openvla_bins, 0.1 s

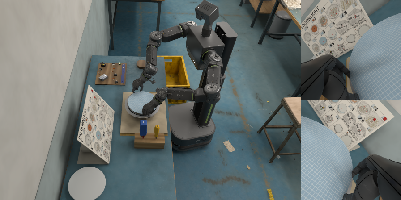R -92 -57 1828, -6 67 74, -93 23 -28, 21, tips 8 16 104, 12 63 105, 5 36 61, -8 34 54, -18 33 49. L -18 88 1706, -5 67 74, 93 -24 28, 21, tips 9 -17 104, 11 -63 105, 6 -36 61, -8 -34 54, -18 -33 49. Base. Camera 1410, 5 -68 -74

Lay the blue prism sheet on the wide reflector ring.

127 128 129 128 128 128 62 128 128 128 128 128 128 128 128 128 128 128 128 128 128 128 127 128 129 128 128 128 60 128 128 128 128 128 128 128 128 128 128 128 128 128 128 128 128 128 128
